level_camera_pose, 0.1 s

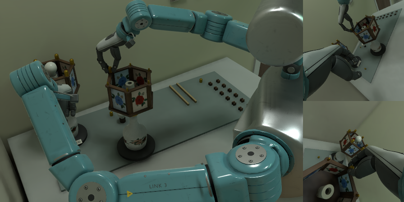R -166 579 957, -3 100 2, -96 -3 29, 5, tips 15 35 124, 24 56 126, 7 56 125. L -257 573 693, 0 100 0, -2 0 -100, 34, tips 15 -22 124, 24 -71 125, 7 -71 125. Base. Camera 927, -3 60 80, 100 5 0
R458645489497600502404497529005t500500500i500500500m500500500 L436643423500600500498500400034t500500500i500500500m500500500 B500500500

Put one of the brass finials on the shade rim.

Rt501499500i500501501 Li500501500
